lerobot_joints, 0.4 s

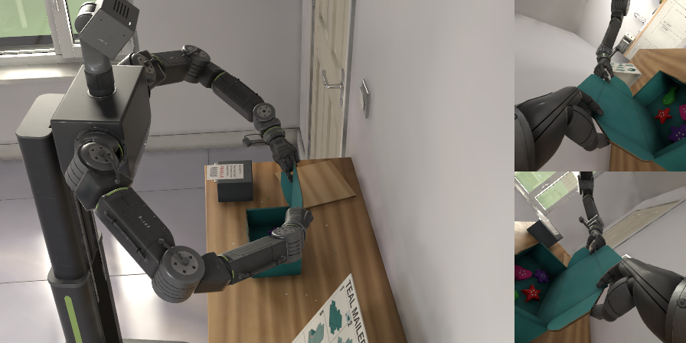R joints 58 43 -80 87 138 -34 -94, 530 -43 176, 23 50 -83, -2 86 51, 18, tips 10 17 104, 14 59 105, 5 36 57, -8 34 51, -17 33 47. L joints 41 65 -66 105 138 -22 -93, 495 169 175, 38 -40 -83, -25 82 -51, 20, tips 9 -16 104, 14 -61 105, 5 -37 55, -8 -34 49, -18 -34 44. Torso joints 894. Base. Camera 548 -1411 1397, -7 79 -60, 100 8 -2
{"right_j1.pos": 58.5, "right_j2.pos": 42.5, "right_j3.pos": -79.6, "right_j4.pos": 87.1, "right_j5.pos": 138.4, "right_j6.pos": -34.1, "right_j7.pos": -94.4, "right_grip.pos": 22, "right_thumb_x.pos": 9.7, "right_thumb_y.pos": 17.3, "right_thumb_z.pos": 103.9, "right_index_x.pos": 14.2, "right_index_y.pos": 59.1, "right_index_z.pos": 104.9, "right_middle_x.pos": 5.2, "right_middle_y.pos": 36.2, "right_middle_z.pos": 57.1, "right_ring_x.pos": -8.3, "right_ring_y.pos": 33.6, "right_ring_z.pos": 51.2, "right_little_x.pos": -17.4, "right_little_y.pos": 33.5, "right_little_z.pos": 46.5, "left_j1.pos": 41.1, "left_j2.pos": 65.1, "left_j3.pos": -66.2, "left_j4.pos": 104.7, "left_j5.pos": 138.0, "left_j6.pos": -21.8, "left_j7.pos": -93.0, "left_grip.pos": 25, "left_thumb_x.pos": 8.8, "left_thumb_y.pos": -16.2, "left_thumb_z.pos": 103.9, "left_index_x.pos": 13.9, "left_index_y.pos": -60.6, "left_index_z.pos": 105.0, "left_middle_x.pos": 5.4, "left_middle_y.pos": -36.9, "left_middle_z.pos": 54.7, "left_ring_x.pos": -7.9, "left_ring_y.pos": -34.0, "left_ring_z.pos": 49.4, "left_little_x.pos": -17.7, "left_little_y.pos": -33.7, "left_little_z.pos": 44.3, "t1.pos": 893.9, "forward.pos": 0.0, "left.pos": 0.0, "turn_left.pos": 0.0}

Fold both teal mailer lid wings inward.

{"right_j1.pos": 62.1, "right_j2.pos": 46.4, "right_j3.pos": -90.2, "right_j4.pos": 100.2, "right_j5.pos": 132.3, "right_j6.pos": -7.6, "right_j7.pos": -78.4, "right_grip.pos": 40, "right_thumb_x.pos": 12.6, "right_thumb_y.pos": 8.3, "right_thumb_z.pos": 104.4, "right_index_x.pos": 13.0, "right_index_y.pos": 71.0, "right_index_z.pos": 105.3, "right_middle_x.pos": 5.2, "right_middle_y.pos": 36.4, "right_middle_z.pos": 57.5, "right_ring_x.pos": -8.2, "right_ring_y.pos": 34.7, "right_ring_z.pos": 51.3, "right_little_x.pos": -17.7, "right_little_y.pos": 33.3, "right_little_z.pos": 46.4, "left_j1.pos": 52.5, "left_j2.pos": 67.6, "left_j3.pos": -86.0, "left_j4.pos": 115.4, "left_j5.pos": 133.8, "left_j6.pos": 6.1, "left_j7.pos": -79.6, "left_grip.pos": 41, "left_thumb_x.pos": 13.0, "left_thumb_y.pos": -7.7, "left_thumb_z.pos": 104.5, "left_index_x.pos": 12.6, "left_index_y.pos": -70.8, "left_index_z.pos": 105.4, "left_middle_x.pos": 5.4, "left_middle_y.pos": -36.9, "left_middle_z.pos": 57.2, "left_ring_x.pos": -8.0, "left_ring_y.pos": -35.1, "left_ring_z.pos": 50.9, "left_little_x.pos": -17.9, "left_little_y.pos": -33.3, "left_little_z.pos": 47.0, "t1.pos": 893.9, "forward.pos": 0.0, "left.pos": 0.0, "turn_left.pos": 0.0}
